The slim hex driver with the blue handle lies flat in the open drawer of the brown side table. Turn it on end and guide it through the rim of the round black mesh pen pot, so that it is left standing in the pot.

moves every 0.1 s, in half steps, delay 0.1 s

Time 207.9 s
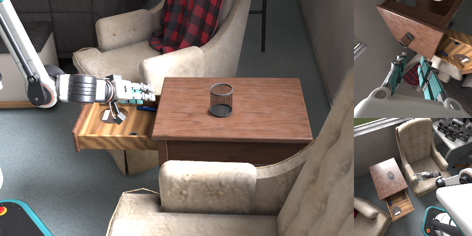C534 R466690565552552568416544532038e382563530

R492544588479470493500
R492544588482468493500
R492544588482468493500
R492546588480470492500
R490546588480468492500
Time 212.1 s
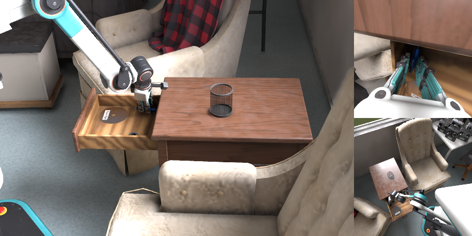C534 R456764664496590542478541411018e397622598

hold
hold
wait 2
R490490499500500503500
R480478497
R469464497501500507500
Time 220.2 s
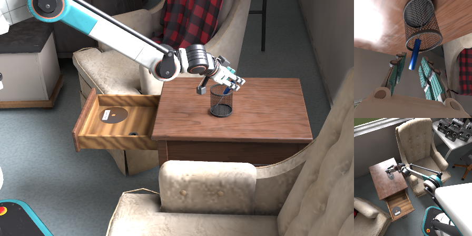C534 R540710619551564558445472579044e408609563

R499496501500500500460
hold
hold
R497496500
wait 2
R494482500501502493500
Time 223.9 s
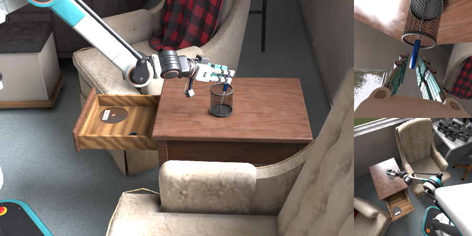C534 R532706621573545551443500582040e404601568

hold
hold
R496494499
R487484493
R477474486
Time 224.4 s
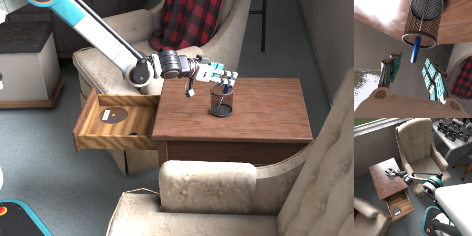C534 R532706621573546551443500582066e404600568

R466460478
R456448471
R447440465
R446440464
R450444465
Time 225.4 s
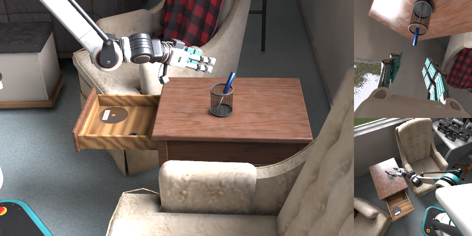C534 R512685607573546551443500582066e391574560

hold
hold
hold
hold
hold
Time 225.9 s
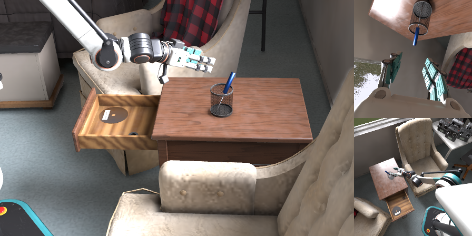C534 R512684607573546551443500582066e391574560

hold
hold
hold
hold
hold
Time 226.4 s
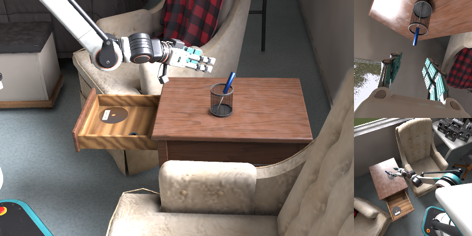C534 R512684607573546551443500582066e391574560

done
